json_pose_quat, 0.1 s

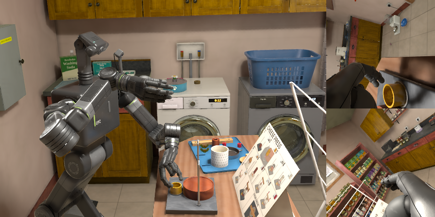R 475 -162 524, 80 57 -16, 59 -81 4, 96, tips 15 -12 123, 21 106 124, 4 106 125, -13 107 122, -28 104 102. L 444 -48 75, 55 -14 -82, 26 96 1, 55, tips 15 -12 125, 24 -82 126, 6 -81 125, -10 -40 64, -22 -39 59. Base. Camera 1035 -1310 874, -42 85 -32, 90 44 -3
{"right": {"position": [0.475, -0.162, 0.524], "rotation": [0.187, -0.719, -0.245, -0.622], "gripper": 0.096, "thumb": [0.015, -0.012, 0.123], "index": [0.021, 0.106, 0.124], "middle": [0.004, 0.106, 0.125], "ring": [-0.013, 0.107, 0.122], "little": [-0.028, 0.104, 0.102]}, "left": {"position": [0.444, -0.048, 0.075], "rotation": [0.294, 0.127, 0.947, -0.037], "gripper": 0.055, "thumb": [0.015, -0.012, 0.125], "index": [0.024, -0.082, 0.126], "middle": [0.006, -0.081, 0.125], "ring": [-0.010, -0.040, 0.064], "little": [-0.022, -0.039, 0.059]}, "base": [0.000, 0.000, 0.000]}

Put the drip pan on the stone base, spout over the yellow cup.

{"right": {"rotation": [0.186, -0.719, -0.246, -0.623]}, "left": {"position": [0.444, -0.048, 0.082], "rotation": [0.293, 0.128, 0.947, -0.037], "ring": [-0.010, -0.040, 0.066], "little": [-0.021, -0.040, 0.058]}}
